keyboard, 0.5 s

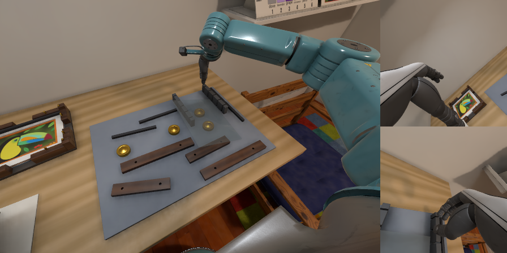R 53 342 552, -2 100 -1, 7 1 100, 21, tips 15 29 125, 23 64 126, 6 65 125. L -297 -25 77, -15 95 27, 44 31 -84, 96, tips 15 12 123, 21 -106 124, 4 -106 125. Base. Head -28 49. Camera 457, 0 75 66, 100 0 0

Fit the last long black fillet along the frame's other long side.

R> d13 s10 q11
